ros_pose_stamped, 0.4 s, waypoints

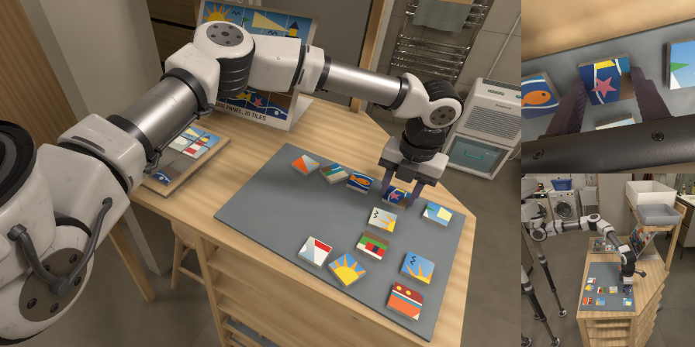R 774 -288 25, 0 0 -100, -9 -100 0, 47. Base. Camera 222 -266 539, 62 36 -69, 50 -87 -1
pose: {position: {x: 0.7737, y: -0.2881, z: 0.0250}, orientation: {x: 0.999, y: -0.045, z: 0.001, w: 0.001}}
gripper: {position: 0.0473}
base: {forward: 0.0000, left: 0.0000, turn_left: 0.000}

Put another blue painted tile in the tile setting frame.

pose: {position: {x: 0.7681, y: -0.2720, z: 0.0438}, orientation: {x: 1.000, y: -0.020, z: 0.001, w: 0.001}}
gripper: {position: 0.0425}
